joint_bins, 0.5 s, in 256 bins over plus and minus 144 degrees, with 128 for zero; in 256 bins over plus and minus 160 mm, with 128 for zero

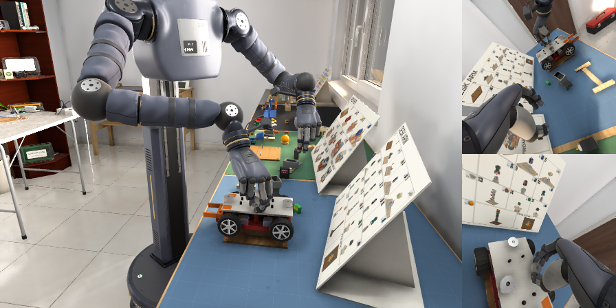R joints 47 38 -74 98 19 -73 80, 556 -175 854, 0 1 -100, 97 -25 0, 17, tips 14 32 124, 24 63 125, 6 63 125, -10 43 56, -22 42 51. L joints 17 46 -35 116 51 -62 -6, 449 168 895, 0 0 -100, -67 74 0, 37, tips 14 -20 125, 23 -73 125, 7 -73 125, -10 -40 66, -21 -39 59. Torso joints 780. Base. Camera 996 -686 1216, -68 66 -33, 70 72 0

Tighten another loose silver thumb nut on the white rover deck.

127 111 138 112 124 99 158 4 128 127 128 128 128 128 128 128 128 128 128 128 128 128 128 128 128 128 128 128 128 128 100 128 128 128 128 128 128 128 128 128 128 128 128 128 128 128 127 128 128 128
